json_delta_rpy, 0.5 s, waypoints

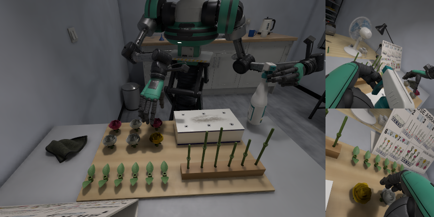R 550 19 922, 0 0 -100, 100 0 0, 96, tips 15 -12 123, 21 106 124, 4 106 125, -13 107 122, -28 104 102. L 299 410 1038, 14 -93 -34, -98 -9 -17, 57, tips 14 -9 125, 23 -81 126, 6 -80 125, -10 -43 56, -22 -42 51. Base. Camera 1004 244 1272, -77 -34 -54, -38 92 -3

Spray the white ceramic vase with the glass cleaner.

{"right": {"position": {"x": -0.5, "y": -0.6, "z": 0.5}, "rotation": {"roll": 0.1, "pitch": 0.0, "yaw": 0.0}}, "left": {"position": {"x": -79.8, "y": -64.1, "z": 5.1}, "rotation": {"roll": -0.1, "pitch": 7.3, "yaw": -16.7}, "grip": 0.43, "thumb": {"thumb_x": 5.9, "thumb_y": -13.8, "thumb_z": -0.3}, "index": {"index_x": -0.6, "index_y": 6.5, "index_z": -1.0}, "middle": {"middle_x": 0.4, "middle_y": 4.6, "middle_z": -0.8}, "ring": {"ring_x": -0.1, "ring_y": 0.2, "ring_z": 0.7}, "little": {"little_x": 0.6, "little_y": 0.8, "little_z": 0.5}}}
